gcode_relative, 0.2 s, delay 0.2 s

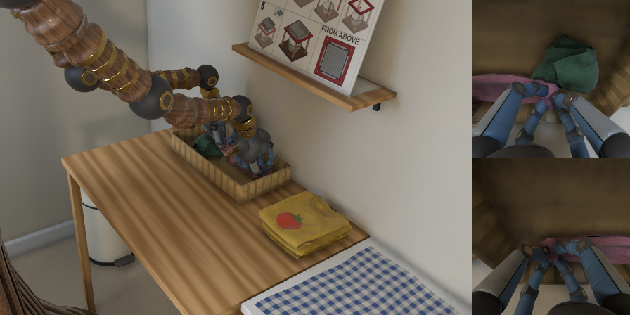R 828 37 34, 39 6 -92, 54 80 27, 10, tips 0 -9 178, 19 1 174, 0 21 175, -13 3 179. L 794 245 47, 29 4 -96, -78 59 -21, 3, tips 0 2 178, 20 -3 176, 0 -20 176, -13 1 178. Base. Camera -43 -1222 998, 45 73 -52, 87 -50 5

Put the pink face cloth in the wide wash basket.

T1 G91 G1 X0.0 Y-5.3 Z1.0 A0.0 B0.0 C0.0 S63.4
T1 M100 (thumb) 0.0 -24.5 3.1
T1 M100 (index) 23.5 0.2 6.8
T1 M100 (middle) -0.2 24.0 7.3
T1 M100 (ring) -31.8 0.4 7.1
T2 G91 G1 X-1.3 Y4.7 Z0.6 A0.0 B0.0 C0.0 S60.2
T2 M100 (thumb) 0.0 26.2 3.8
T2 M100 (index) 25.1 0.5 7.2
T2 M100 (middle) 0.9 -25.2 6.7
T2 M100 (ring) -29.2 0.2 6.6
